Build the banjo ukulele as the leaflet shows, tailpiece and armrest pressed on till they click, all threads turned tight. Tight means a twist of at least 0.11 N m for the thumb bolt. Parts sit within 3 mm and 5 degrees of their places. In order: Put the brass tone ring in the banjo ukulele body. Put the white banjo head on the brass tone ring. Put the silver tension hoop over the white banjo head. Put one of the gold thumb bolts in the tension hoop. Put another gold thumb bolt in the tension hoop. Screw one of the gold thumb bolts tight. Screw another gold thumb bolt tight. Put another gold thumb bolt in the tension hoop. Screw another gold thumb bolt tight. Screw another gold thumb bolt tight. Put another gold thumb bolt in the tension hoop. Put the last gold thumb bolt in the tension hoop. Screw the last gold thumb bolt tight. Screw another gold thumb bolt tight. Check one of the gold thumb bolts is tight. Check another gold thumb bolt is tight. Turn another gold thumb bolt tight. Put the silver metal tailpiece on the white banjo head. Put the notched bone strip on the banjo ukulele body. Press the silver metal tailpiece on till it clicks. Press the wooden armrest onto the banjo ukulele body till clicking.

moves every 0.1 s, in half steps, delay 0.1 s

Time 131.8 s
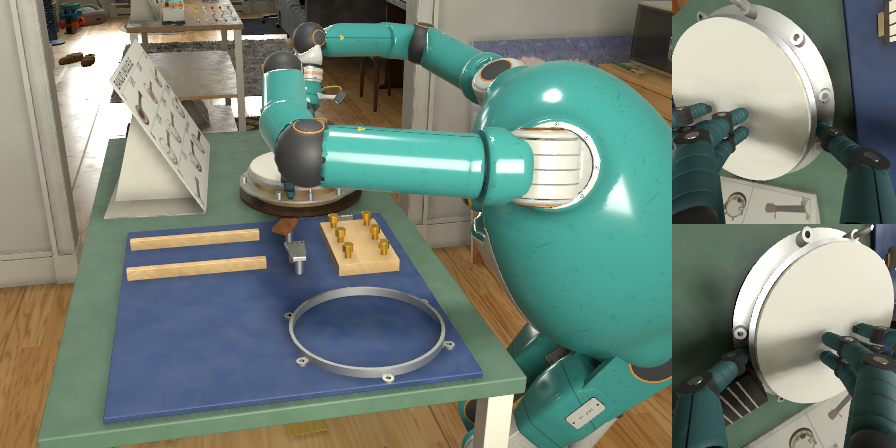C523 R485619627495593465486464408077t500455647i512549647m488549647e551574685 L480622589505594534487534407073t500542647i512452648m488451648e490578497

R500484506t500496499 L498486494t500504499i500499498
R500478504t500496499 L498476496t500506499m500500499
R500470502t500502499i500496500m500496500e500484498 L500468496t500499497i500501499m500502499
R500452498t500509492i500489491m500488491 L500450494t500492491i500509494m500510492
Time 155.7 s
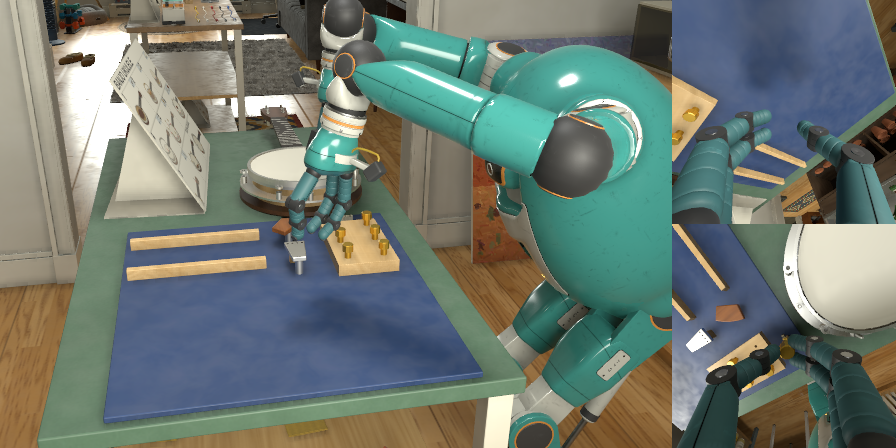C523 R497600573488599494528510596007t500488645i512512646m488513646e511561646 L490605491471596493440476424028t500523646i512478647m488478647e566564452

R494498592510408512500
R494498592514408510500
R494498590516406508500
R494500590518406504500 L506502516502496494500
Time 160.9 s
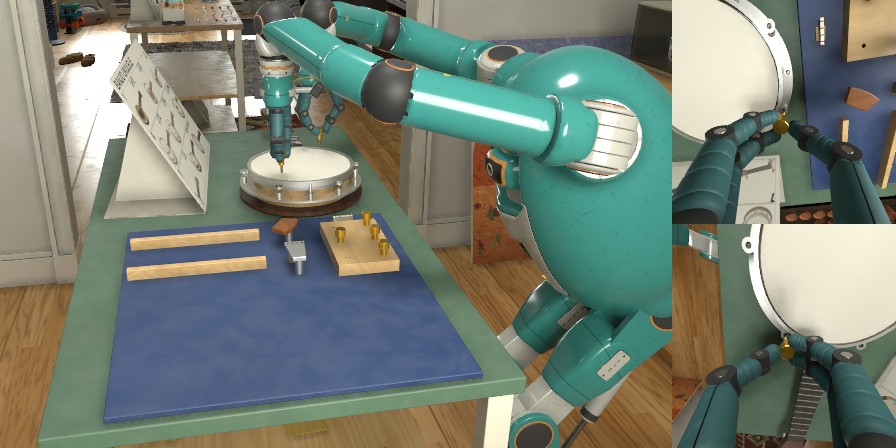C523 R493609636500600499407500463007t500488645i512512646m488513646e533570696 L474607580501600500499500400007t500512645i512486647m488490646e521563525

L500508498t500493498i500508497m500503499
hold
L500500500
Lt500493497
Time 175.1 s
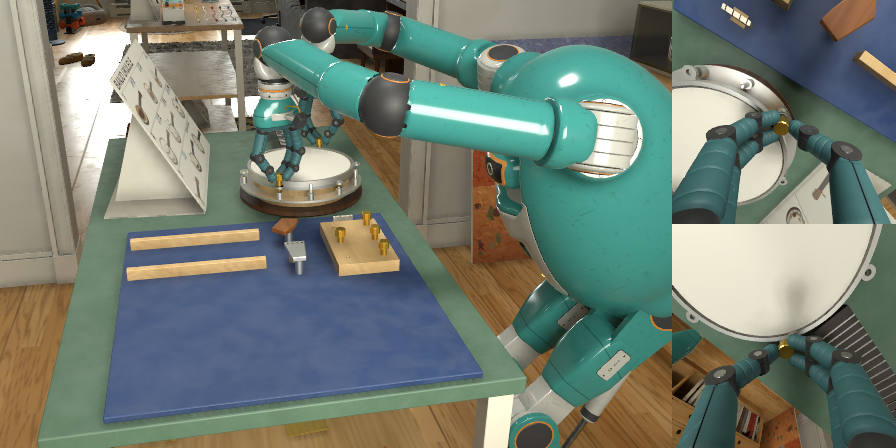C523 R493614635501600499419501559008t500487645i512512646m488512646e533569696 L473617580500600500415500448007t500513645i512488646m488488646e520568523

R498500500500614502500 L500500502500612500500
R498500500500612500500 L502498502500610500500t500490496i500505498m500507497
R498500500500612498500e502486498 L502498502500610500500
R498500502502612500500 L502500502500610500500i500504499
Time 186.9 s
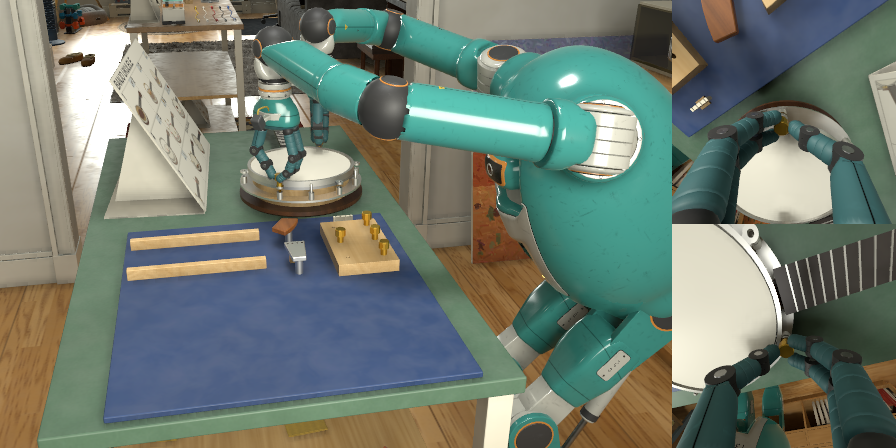C523 R492614635500600499516501599007t500487645i512512646m488511645e533568696 L473617581500600500415500552007t500513645i512489646m488488646e520569524

R498498504500610500500 L502498500500610498500
R500500504500610500500 L502498500500610500500
R500500504502612500500 L502498500502610500500
R500498504502612500500e502488498 L502498498502610500500
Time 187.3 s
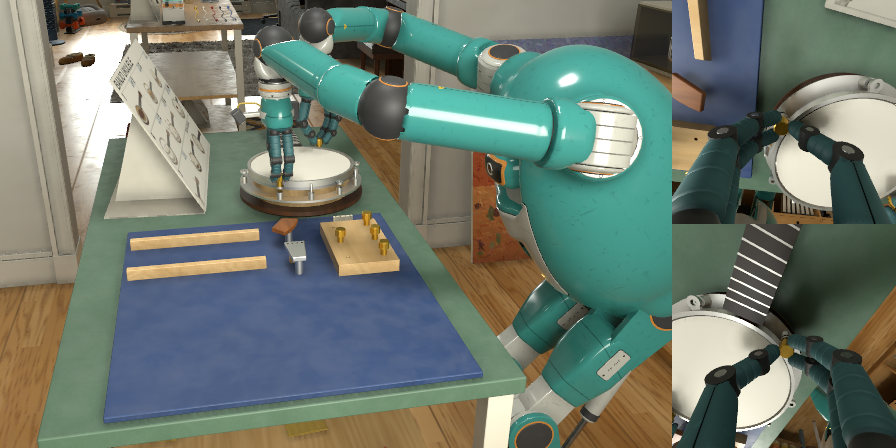C523 R492614635500600498584501554007t500487645i512512646m488511645e534567697 L473617581501600499482501598007t500513645i512489646m488488646e520569524

R502498504502610500500 L502498498500610500500
R502498504500602500500 L502498496500604500500
R502498502500564500500 L500498496500566500500
R502498502500524500500
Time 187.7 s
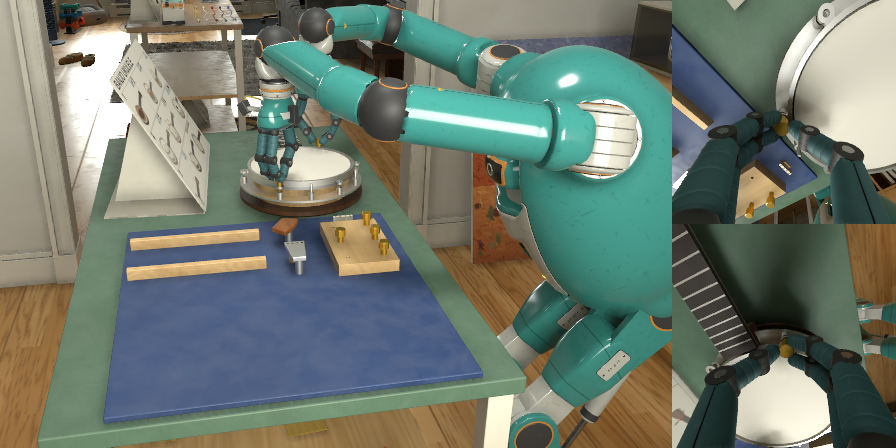C523 R492614636500600499597500476007t500487645i512512646m488511645e534565697 L474617581501600500559500581007t500513645i512489646m488488646e520570524

L500498498
hold
R502498500502506500500t500513494i500490496m500491496 L500498498500506500500t500487494i500508497m500509496
R502498500502544500500t500515493i500489496m500490496 L500498498500546500500t500484493i500510496m500511495
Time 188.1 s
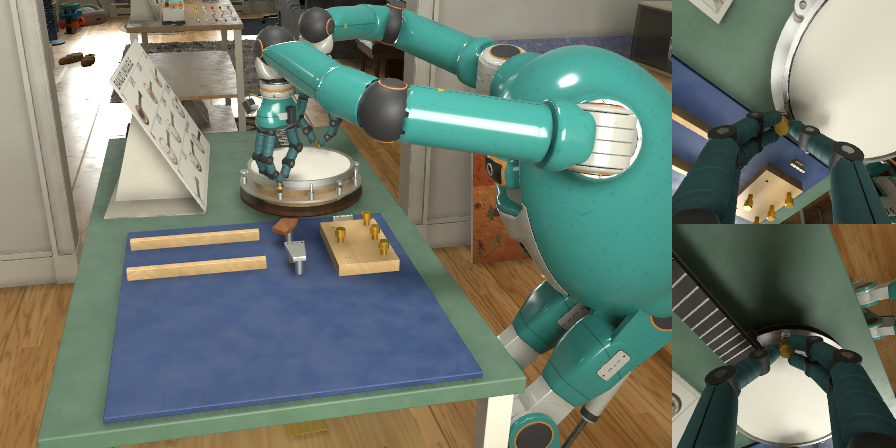C523 R492614636500600498594500466007t500487645i512512646m488512646e535565697 L474617581501600500567500574007t500513645i512489646m488488646e520570524

R502498500500586500500t500516493 L500498498500586500500i500511496m500512495
R502498500500606500500i500488495m500490496e504492502 L500498498500606500500t500483492
R502498500500610500500t500512495i500491497m500492497 L500498498500610500500t500487495i500507497m500509497
R502498500500610500500t500504498i500497499m500497499 L500498496500610500500t500496498i500502499m500503499
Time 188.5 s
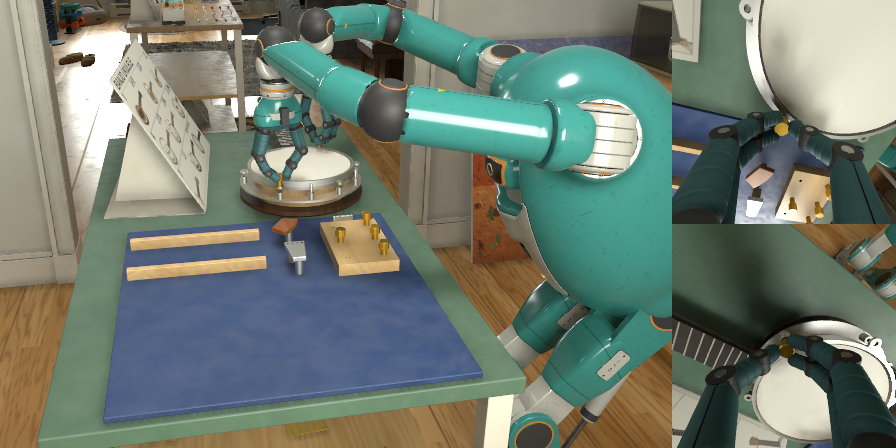C523 R492614636500600499563499422007t500488645i512512646m488511645e535565697 L474617581501600500596499529006t500513645i512490646m488488646e520570524

R502498498500604500500t500499500i500501500m500501500e502488498 L498498498502604500500t500501500i500499500m500499500
R502500498500568500500t500498500i500502500m500502500 L498498498500568500500t500502500i500498500m500498500
R500500498500520500500t500497500i500503500m500503500 L500500498500520500500t500502500i500497500m500497500
R500500500500462498500 L500500500500462500500
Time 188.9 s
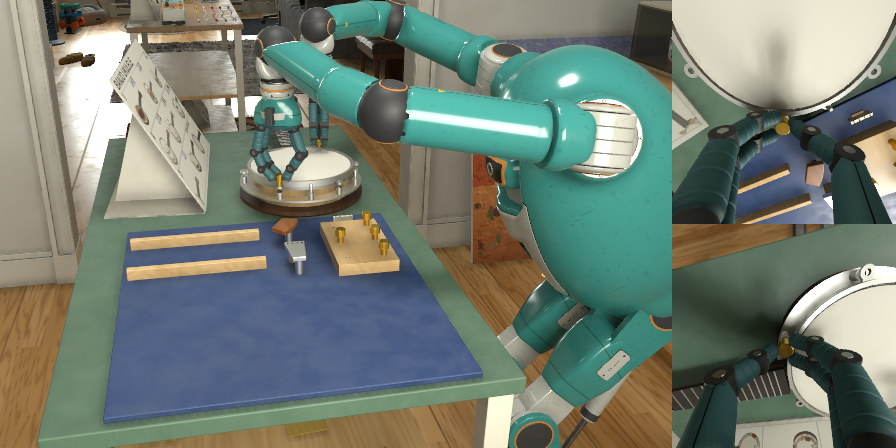C523 R492614636500600499498499400011t500485645i512514646m488512646e535563697 L474616580500600500592500461010t500515645i512489646m488487646e520570523

R498500500500414500500 L498500502500414500500
R498500498500392500500 L498500502500394500500i500499500
R500500498500388500500t500499500i500501500m500501500 L500500502500390500500
R500500498500390500500m500502501 L500500502500388500500t500500499
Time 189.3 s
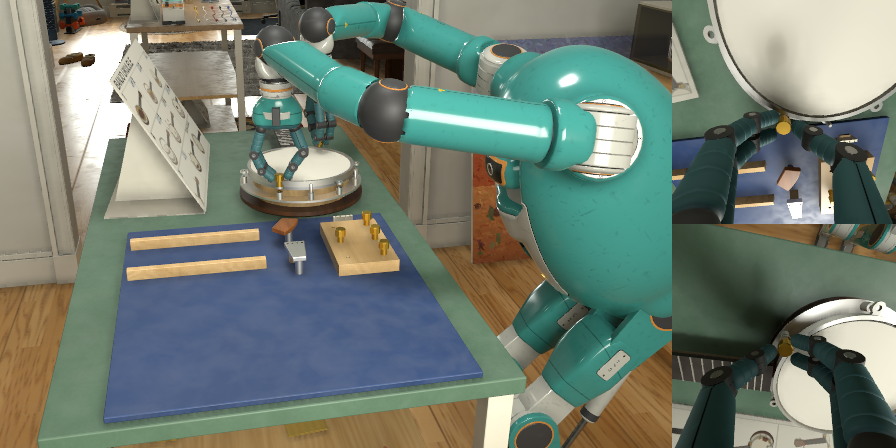C523 R492614636500600499548499412015t500483645i512516646m488515646e535564696 L474616581500600500599500511014t500517645i512486646m488485646e520570524

R500500498500390500500t500499500i500501500e500500500 L498500502500388500500
R500500498500390500500t500499500i500501500m500502501 L498500502498390500500
R500500500498390500500 L498500500498390500500t500501500i500498500
R500500500500390498500t500499500 L500500500500390502500m500499500
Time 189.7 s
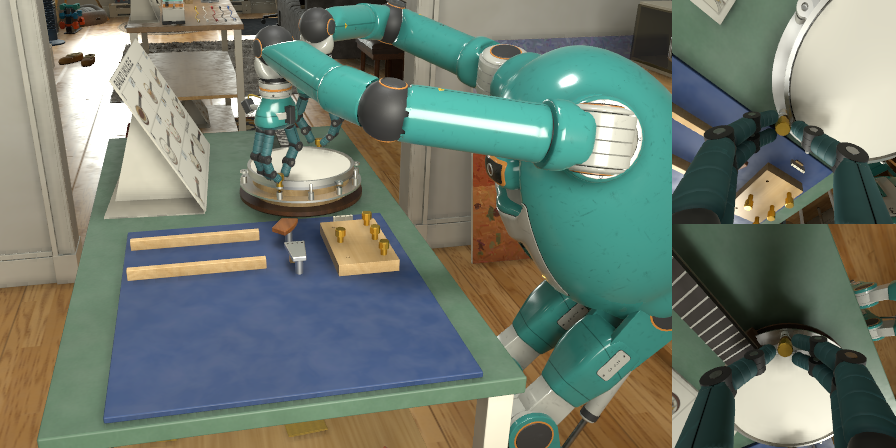C523 R492614635500600499599500487017t500482645i512517646m488516647e534566696 L473616581501600499550500587014t500517644i512486646m488485646e520569525

R500500500500390500500 L500500500500390502500t500501501
R500500498500388500500 L498500498500388500500t500501501i500498501m500498501
R502500500500388500500e500500500 L498500500500388500500
R502500500498390500500 L500500500500390500500
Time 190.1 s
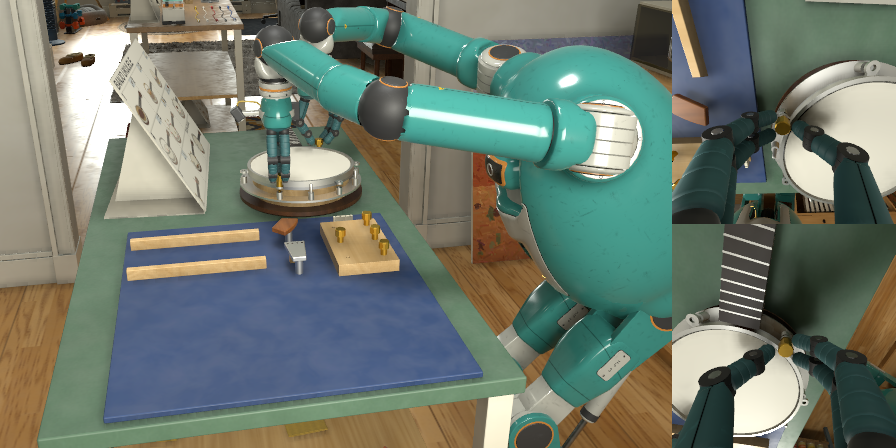C523 R492614635500600499583500556018t500481645i512517646m488517647e534567696 L473617581500600500479500598017t500518645i512484646m488484646e520569524

R502500500498390500500 L500500498500390500500
R502500500500390500500 L500500498500390500500
R500500500500390500500 L500500498498390500500
R500500500500388500500 L500500498498388500500
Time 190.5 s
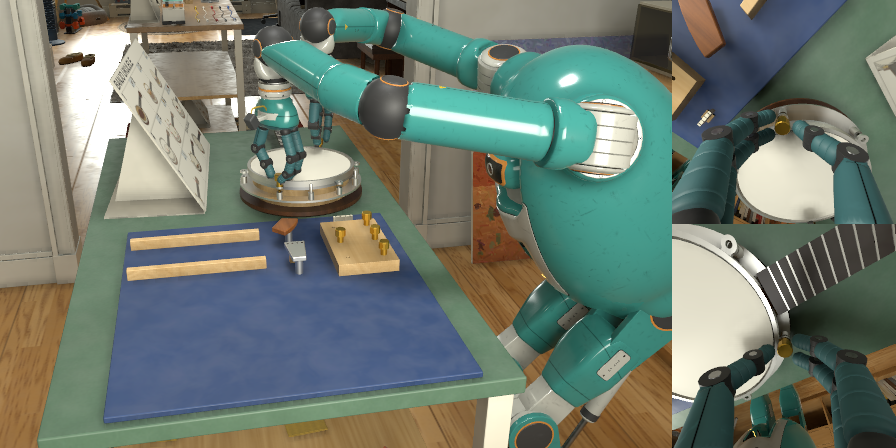C523 R492614635500600499504501600018t500481645i512517646m488517647e533569696 L473617581500600500409500541018t500518645i512483647m488483647e520568524

R502500502500388500500e502502502 L500500500500388500500
R502500502498390500500 L502500500500390500500
R500500502498390500500 L502500498500390500500
R500500502500390500500 L502498500500390500500
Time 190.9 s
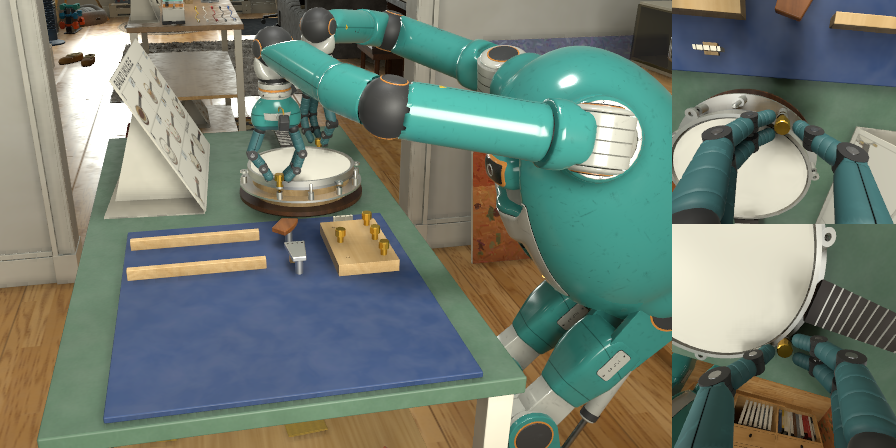C523 R493614636500600499436501577018t500481645i512517646m488517647e534569697 L473617580501600500405500470018t500518645i512483647m488483647e520568524

R498500500500390500500t500504500i500497500m500496500e498502498 L502500500500390500500t500496500i500505500m500505500
R498500500500390500500t500505500i500496500m500495500 L502500500498390500500t500495500i500506500
R500500500500388500500i500496500m500495500 L500500500498388500500t500495500m500505500
R500502502500388500500t500502499i500499500m500499499 L500502502500388500500t500495498i500504498m500504498
